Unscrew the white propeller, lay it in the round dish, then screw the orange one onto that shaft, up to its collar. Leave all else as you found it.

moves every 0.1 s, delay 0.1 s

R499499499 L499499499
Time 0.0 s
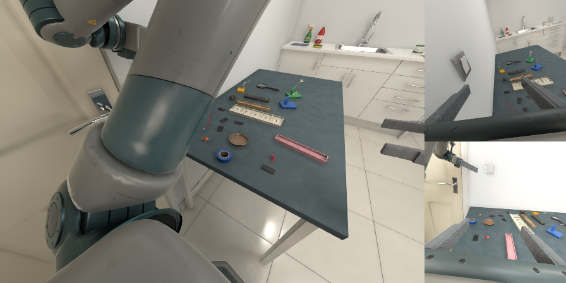C541 R606553320428521566568502574128e636602223 L470518384544531584586511451128e518470313 E544541

E492500
E471500
E440500
E407501
E379501
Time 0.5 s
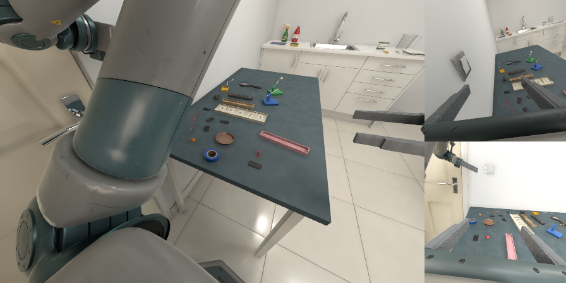C541 R578553345412521544545503589128e633602260 L430518370520531593596511476128e495470315 E529542

E359501
E350501
L499500499 E353501
E366501
E389501
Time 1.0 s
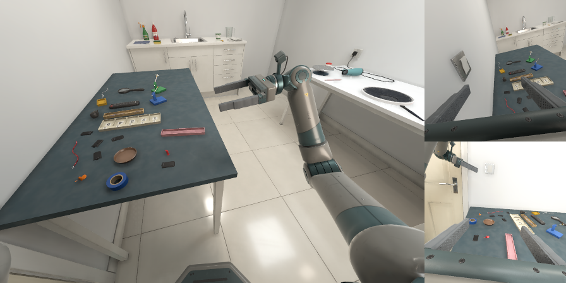C541 R485553368405521476476503597128e583602339 L356518290455531584589511544128e442469291 E488542

E421501
E455501
R500499499
hold
hold
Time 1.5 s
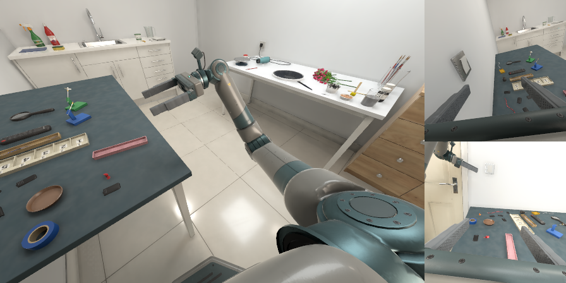C541 R448553358415521451450503587128e550602357 L345518248433531568573511567128e428469272 E472542

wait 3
R500498499 L500498499
R500495499e499496500 L500495499e500498502
R500490499e499491500 L501490499e500492502
R500483499e499484500 L501483499e500485502
R500476498e499477500 L501477498e500480502
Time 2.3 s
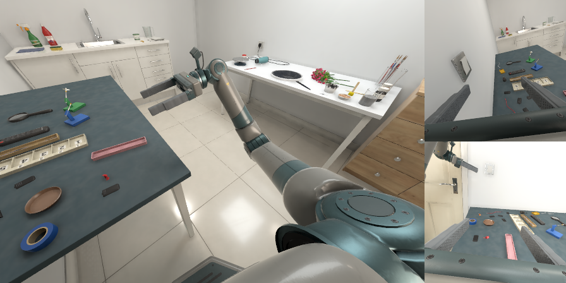C541 R448553358415521451450503587128e550602357 L346518248433531568573511567128e428469272 E472542

R501470498e499472501 L500470498e502476502
R501467499e499470502 L500468499e503474502
R501467499e498470502 L500468499e503474502
R500470499e498471501 L500470499e502475503
R500471499e499473500 L500471499e501475503
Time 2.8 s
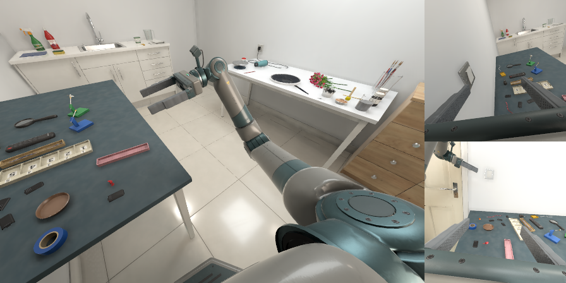C541 R448551358415521451450502587128e549601357 L345516248433531568573511567128e429469272 E472542

R500472499e499473500 L500471499e500475503
R500473499e500473499 L501473498e499475502
R500473499e499473500 L501473498e499475502
R500473499e499473500 L501473498e500475502
R500472499e499473500 L500472499e500475502
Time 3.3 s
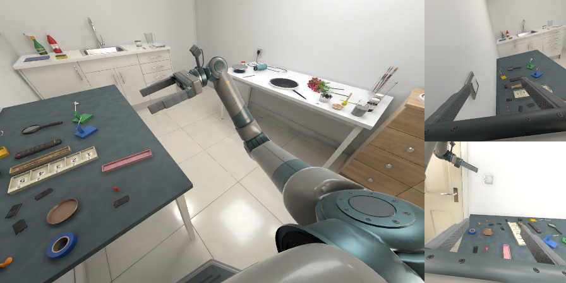C541 R448551358415521451450503587128e549600357 L346516248433531568573511567128e429468272 E472542

R500472498e499473500 L500472499e500475502
R501472498e499474500 L500473499e500475503
R501473498e499474500 L500473499e500475503
R500472499e499473500 L500472498e500475503
R500472499e499473500 L501473498e500475502
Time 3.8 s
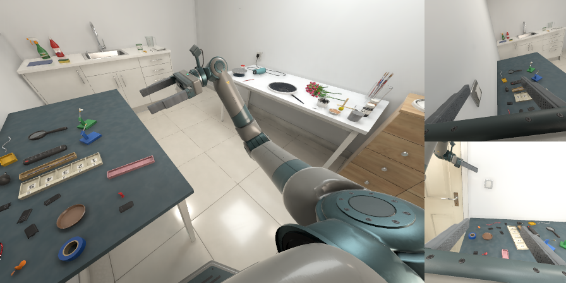C541 R448551358415521451450503587128e549601357 L345516248433531568573511567128e429469272 E472542

R500472499e499473500 L501473498e500475502
R500475499e500475499 L500476499e498476503
R500480499e501479498 L500480499e495478503
R500488499e500486498 L500488499e496485503
Le498493503
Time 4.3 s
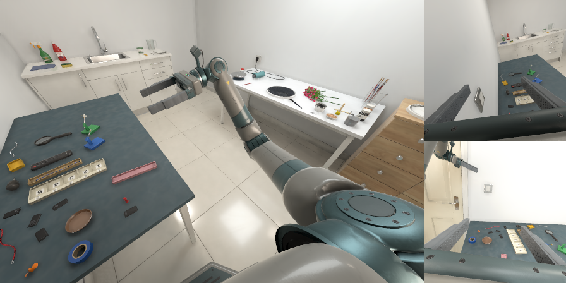C541 R448552358415521451450502587128e550601357 L346518248433531568573511567128e428469272 E472542

hold
hold
hold
R501498498 B500499501
B500495506
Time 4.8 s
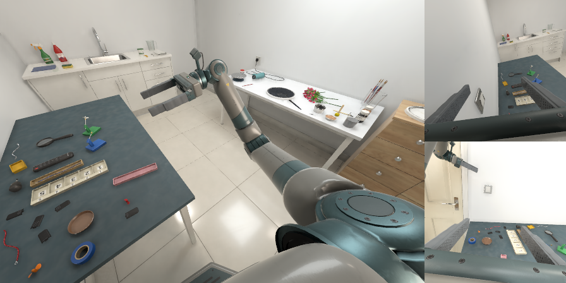C541 R448553358415521451450502587128e550602356 L346518248433531568573511567128e428469272 E472542

B500489512
L502498499 B499483519
B499478525
B499473531
B499468537
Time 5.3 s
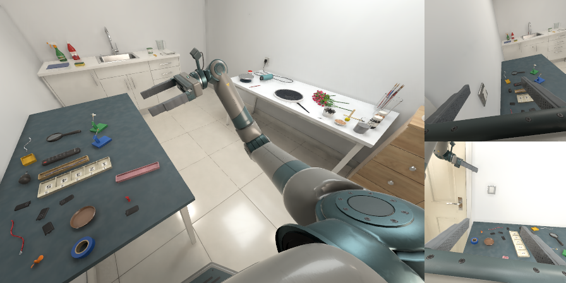C541 R448553358415521451450502587128e551602355 L346518248433531568573511567128e427469272 E472542

B500462543
B500457548
B500453554
B500449559
R501498499 B500445563
